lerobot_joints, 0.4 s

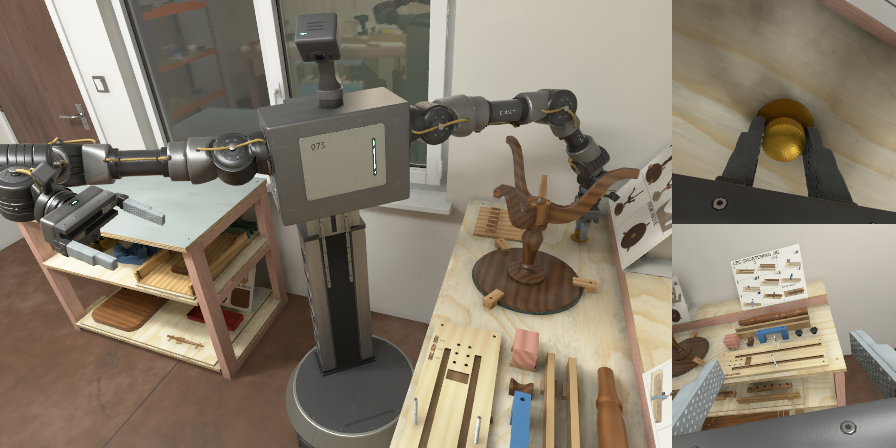R joints 49 100 -27 107 -35 50 -91, 446 -441 550, 50 80 -34, 84 -55 -3, 110. L joints 8 92 -87 62 -13 29 -32, 109 818 22, 0 0 -100, 90 -43 0, 33. Torso joints 775. Base. Camera 1100 -264 907, -83 19 -53, 28 96 -9
{"right_j1.pos": 49.3, "right_j2.pos": 100.0, "right_j3.pos": -26.7, "right_j4.pos": 107.4, "right_j5.pos": -35.4, "right_j6.pos": 49.9, "right_j7.pos": -91.2, "right_grip.pos": 100, "left_j1.pos": 8.2, "left_j2.pos": 91.6, "left_j3.pos": -86.5, "left_j4.pos": 61.9, "left_j5.pos": -13.3, "left_j6.pos": 29.2, "left_j7.pos": -31.8, "left_grip.pos": 30, "t1.pos": 775.0, "forward.pos": 0.0, "left.pos": 0.0, "turn_left.pos": 0.0}

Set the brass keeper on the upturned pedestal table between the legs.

{"right_j1.pos": 49.3, "right_j2.pos": 100.0, "right_j3.pos": -26.9, "right_j4.pos": 107.3, "right_j5.pos": -35.3, "right_j6.pos": 50.0, "right_j7.pos": -91.3, "right_grip.pos": 100, "left_j1.pos": 8.9, "left_j2.pos": 102.4, "left_j3.pos": -84.2, "left_j4.pos": 73.9, "left_j5.pos": -16.5, "left_j6.pos": 27.8, "left_j7.pos": -30.4, "left_grip.pos": 0, "t1.pos": 775.1, "forward.pos": 0.0, "left.pos": 0.0, "turn_left.pos": 0.0}
